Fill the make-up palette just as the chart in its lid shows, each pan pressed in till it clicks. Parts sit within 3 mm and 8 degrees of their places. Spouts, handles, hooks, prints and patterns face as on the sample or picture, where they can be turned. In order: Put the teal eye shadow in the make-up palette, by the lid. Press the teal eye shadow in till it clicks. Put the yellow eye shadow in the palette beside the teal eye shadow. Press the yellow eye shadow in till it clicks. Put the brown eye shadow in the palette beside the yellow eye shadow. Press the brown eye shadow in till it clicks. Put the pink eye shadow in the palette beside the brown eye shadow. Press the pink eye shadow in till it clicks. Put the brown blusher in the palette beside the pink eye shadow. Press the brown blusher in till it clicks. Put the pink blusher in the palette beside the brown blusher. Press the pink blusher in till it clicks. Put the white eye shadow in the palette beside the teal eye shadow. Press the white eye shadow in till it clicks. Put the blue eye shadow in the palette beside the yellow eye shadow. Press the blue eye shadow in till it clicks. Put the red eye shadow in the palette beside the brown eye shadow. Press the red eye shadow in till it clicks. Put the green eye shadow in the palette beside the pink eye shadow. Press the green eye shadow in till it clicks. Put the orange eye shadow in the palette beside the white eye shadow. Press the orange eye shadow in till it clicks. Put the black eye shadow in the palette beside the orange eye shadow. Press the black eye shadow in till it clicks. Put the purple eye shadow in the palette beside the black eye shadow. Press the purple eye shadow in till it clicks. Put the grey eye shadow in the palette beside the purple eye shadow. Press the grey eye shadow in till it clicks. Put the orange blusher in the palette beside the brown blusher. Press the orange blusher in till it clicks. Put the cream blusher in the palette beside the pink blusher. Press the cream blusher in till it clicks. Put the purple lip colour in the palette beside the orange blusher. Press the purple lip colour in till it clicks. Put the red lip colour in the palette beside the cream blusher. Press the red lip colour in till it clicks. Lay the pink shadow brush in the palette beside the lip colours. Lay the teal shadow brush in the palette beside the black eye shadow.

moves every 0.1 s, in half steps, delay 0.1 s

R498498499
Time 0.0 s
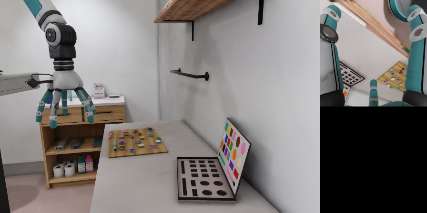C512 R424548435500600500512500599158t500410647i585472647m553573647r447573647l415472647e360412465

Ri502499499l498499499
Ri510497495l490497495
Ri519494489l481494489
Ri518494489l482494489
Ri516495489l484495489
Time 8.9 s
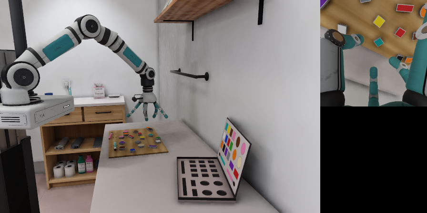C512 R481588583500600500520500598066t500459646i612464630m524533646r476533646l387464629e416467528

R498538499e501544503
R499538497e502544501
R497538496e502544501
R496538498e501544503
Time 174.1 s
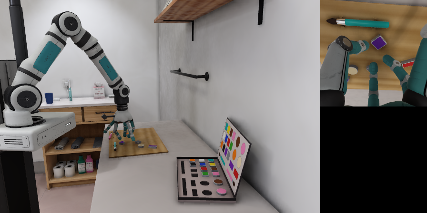C512 R446608559501600500561500579038t500473647i612464629m516522647r484522647l387464629e398466515

R493500505
R497498501500498500500
R498498499
hold
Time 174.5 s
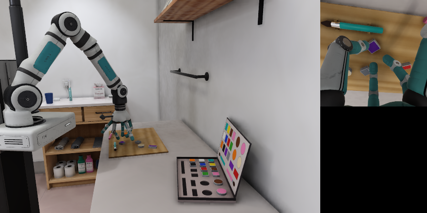C512 R444608561500600500557500582038t500473647i612464629m516522647r484522647l387464629e397466516

hold
hold
R499516497
R499532497500502500500
R501532498
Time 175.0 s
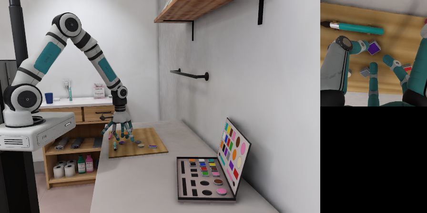C512 R444611561500600500557500582038t500473647i612464629m516522647r484522647l387464629e398467516

R501522498t500502500m498498500r501498500
R498514499t500505500m496495500r503496500
R496508498
Rt500505500m496495500r503496500
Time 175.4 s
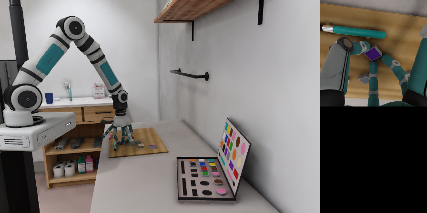C512 R444615561500600500558500582032t500476647i612464629m514519647r485520647l387464629e401470519

Rt500505500r503496500
Rt500502498i498500502m498497498r502498498l502500502
Rt500502498i495501504l504501504
Ri494502505r501499498l505501504
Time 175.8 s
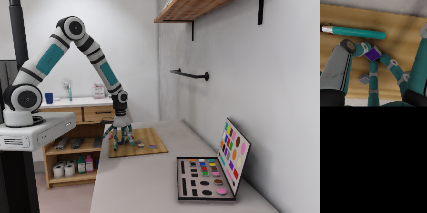C512 R444616561500600500558500582027t500478647i612463630m512517647r487518647l388463630e401470519

R498488499i496501503m499498499l503501503
R499478497i496502503r500499500
R505468491500504500500l503501502
R516464484500510500500i497501502l501501501
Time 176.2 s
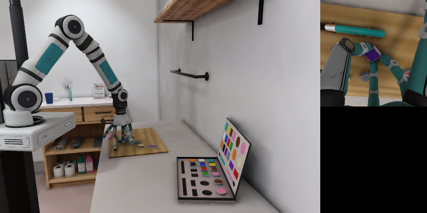C512 R444613561500600500558500581027t500478646i606466635m512517647r487518646l391464633e400469518

R534470468500518500500
R549482452500522500500i499500501l502501501
R567490437500524500500m500497499l502500501
R576496428500524500500
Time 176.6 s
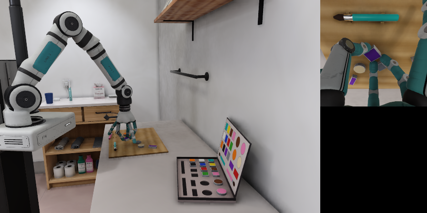C512 R453608553500600500569500573027t500478646i604466636m512517647r487518646l394466635e401467513

R581500424500524500500r500499500l502500501
R582500422498524499500
R582498422498524499500
R581496424498524499500
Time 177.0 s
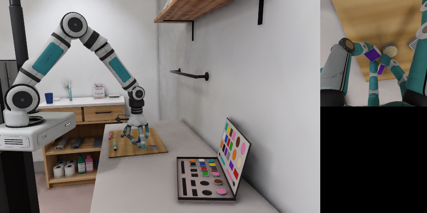C512 R471608536499600500581500559027t500478646i604466637m513517647r487518646l397466636e409469506

R581498424500524500500
R582498422501522498500
R582498422499522497500
R581498424498524499500
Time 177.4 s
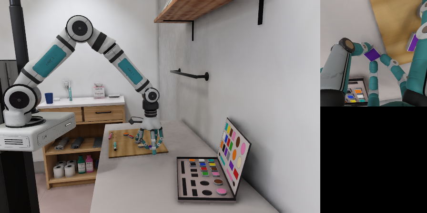C512 R489608519499600501590500544027t500478646i604466637m513517647r487518646l397466637e418473498

R581498424498524499500
R581498424499524497500
R581498424499524497500
R581498424500524500500
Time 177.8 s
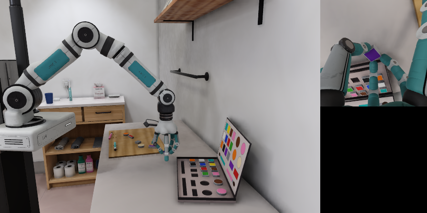C512 R505608504500600500596500529027t500478646i604466637m513517647r487518646l397466637e427480491

R581500424500524500500
R576502428499524497500
R565508436499524497500
R555512446498522499500
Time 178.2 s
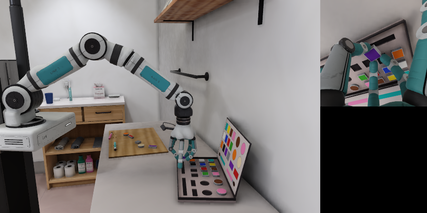C512 R524608486500600500600500509027t500478646i604466637m513517647r487518646l397466637e436491484

R541514459500520500500
R530514471501516498500
R516510484499510497500
R505506491m499498499r499498500
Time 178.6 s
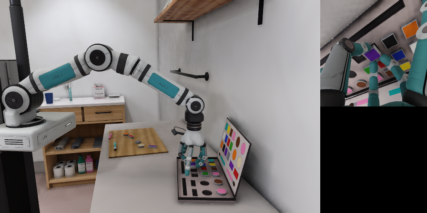C512 R533612478500600500600500495027t500478646i604466637m513517647r487518646l397466637e442501479

hold
hold
hold
R500502500
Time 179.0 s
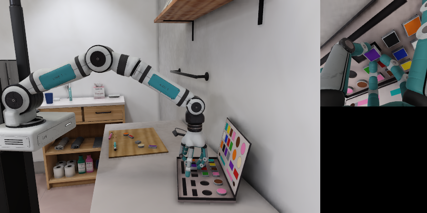C512 R533612478500600500600500494027t500478646i604466637m512517647r486517647l397466637e442503479

R500508500
R500510500
R498508499
R498506499
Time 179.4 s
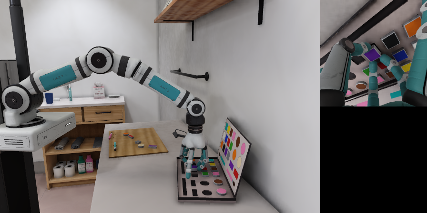C512 R533614478500600500600500494027t500478646i604466637m512517647r486517647l397466637e443504479

R498506499
hold
hold
Rr501500499
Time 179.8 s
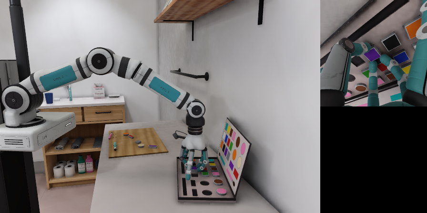C512 R533616478500600500600500494027t500478646i604466637m512517647r486517647l397466637e443505479

hold
Rt500502499
R496498498t500501500m500499500r500499500
R496500498t500499500m500501500r499500501
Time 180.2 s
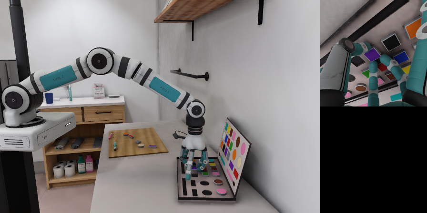C512 R533616478500600500600500494027t500478646i604466637m512517647r487517646l397466637e443505479

R496500498t500499500m501501500r499501501
Rt500499500m501502500r498501500
Rt500498500r498502500
Rt500497500m502502500
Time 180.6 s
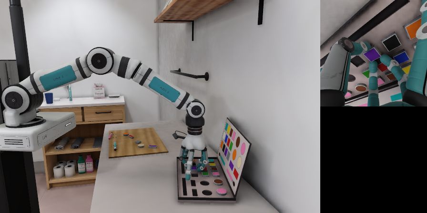C512 R533616478500600500600500494029t500477646i604466637m513518646r486518646l397466637e443505479

Rm502502500r498503500
R498496499t500501500i509497493m500499500r501500500l490497492
R498484499t500506500m497496500r504497500
R498474499t500509500m494493500r506493500
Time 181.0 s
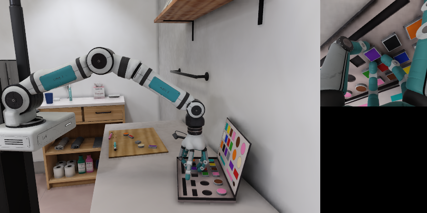C512 R533615478500600500600500494031t500475646i608465633m514518646r485519646l393465634e443505479

R496476498t500511500m493491500r507491500
R496486498t500504500m499499500r501499500l499500500
Rt500503499i499500501m498498499r502498499l503501503
Rt500501500i501500499m499498500r501498500l500500501
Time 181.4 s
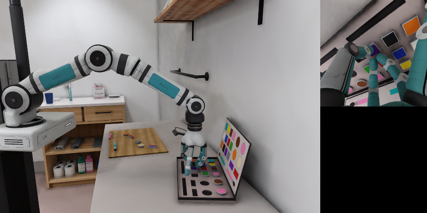C512 R533612478500600500600500494014t500485646i612464630m508512647r491513646l387463628e442502479

Rt500504500m498496500r503497500
R496500498m498497500r503497500
R496502498t500501499m499498499r501499499l499500499
R497506496t500502499i499500500m498498499r502498499l503501503
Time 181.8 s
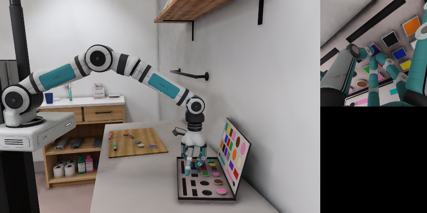C512 R533612478500600500600500494008t500488646i611464631m507509647r493510647l388463630e442502479

R497508496t500500501i502499498m499500500r501500500l499500500
R498512499t500502500i501499499m498499499r501498499l501500501
R498520499i501500499l503501502
R496534498t500502499i499500501m498499499r502498499l503501503
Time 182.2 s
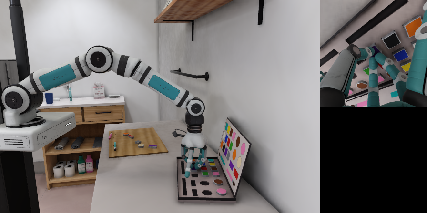C512 R533614478500600500600500494005t500489646i610464631m507508646r493509646l389464631e442503479

R496546498i498501502
R494554499i497501502l499500499
R491554500i498501501
hold
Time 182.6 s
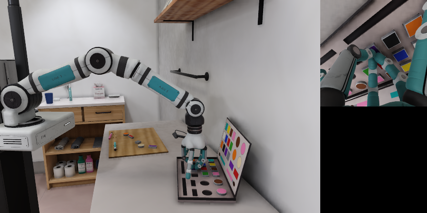C512 R534614478502600500600498494001t500492644i607465634m506506644r493506644l392465634e443505479

Ri497501502l502501501
Rl503501502
R491552500l504501503
R492540498
R491526500
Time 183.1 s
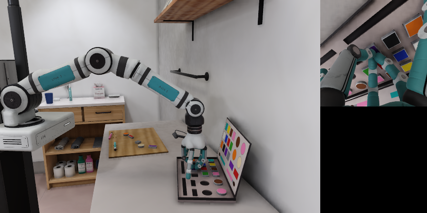C512 R534614478502600500600498494001t500492644i605466636m506506644r493506644l395466635e443505479

R491502500
R490478501501502503500r501502501
R486462508502506501500t500494501i502499499m502504501r499504501l498499498
R479454521500508500500t500487502i506498496m506510501r495509501l494498495
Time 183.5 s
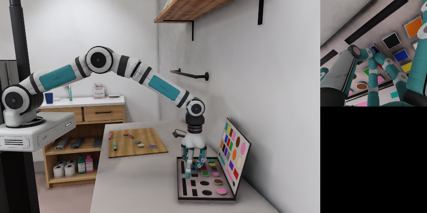C512 R533613478500600500600500494003t500491645i604466636m506507646r493508646l397466637e442503479

R463472539500512500500t500483501i508497494m509514501r492513501l491497493
R450490557500514500500r492511501
R440498572500516500500i503499497
R433498580500516500500
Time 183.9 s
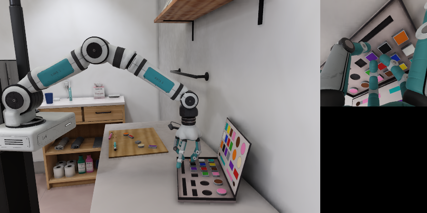C512 R526607486500600500599500486030t500476646i611464631m514518646r487518646l389464630e437494483

R429498582500516500500i503499498
R428498584502516501500i503499497
R429498582502516501500i502500498
R429498582502516501500i501500499
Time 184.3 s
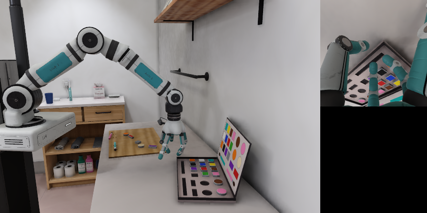C512 R512607505500600500596500473037t500473646i612463630m516521647r484521647l387463629e430484492

R431498583500516500500
R431498583500516500500
R428498584502514501500
R429498582502514501500
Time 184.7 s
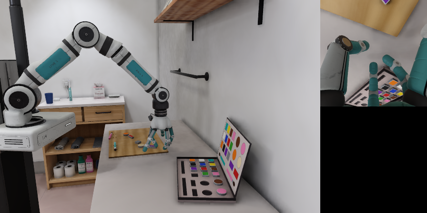C512 R497607523500600499592499462037t500473646i613463629m516521647r484522647l387463629e423478500

R429498582502516501500
R429498582502516501500
R432498581500516500500
R434498578500516500500
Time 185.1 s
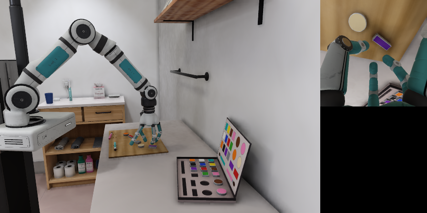C512 R483607542500600500587500451037t500473646i613463629m516521647r484522647l387463629e416475508

R442500568502516501500
R450500557502514501500
R462500543502512501500
R475500529502510501500
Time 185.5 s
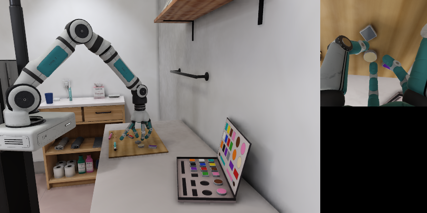C512 R470608558500600500581500441037t500473646i613463629m516521647r484522647l387463629e410474515

R484500516500508500500
R492500507
hold
hold
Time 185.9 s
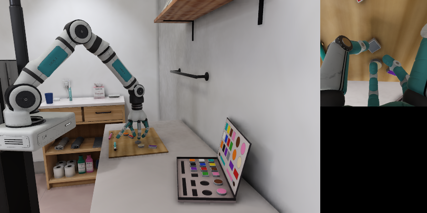C512 R467608562500600499577500437037t500473646i613463629m516521647r484522647l387463629e409474517

hold
R498514499
R499530497
R499532497
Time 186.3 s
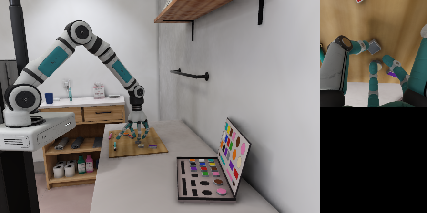C512 R467610562500600500577500437037t500473646i613463629m516521647r484522647l387463629e409475518

R498522499t500501501m499498500r502498500
R498514499t500504501m497496500r504496500
R496508498t500505500r504496500
Rt500506500m497496500r503495500
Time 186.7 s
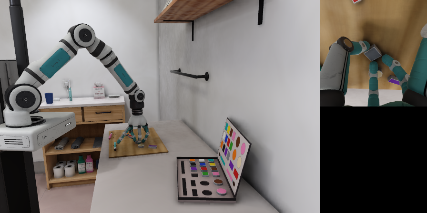C512 R467615562500600500577500437032t500475647i613463629m514519647r486519647l387463629e412478520

Rt500502499m499499499r501498499
Rt500503498i497501502m498498498r501497498l501501501
Ri495502505l503501503
Rt500504499m498497500r502497499l504501503
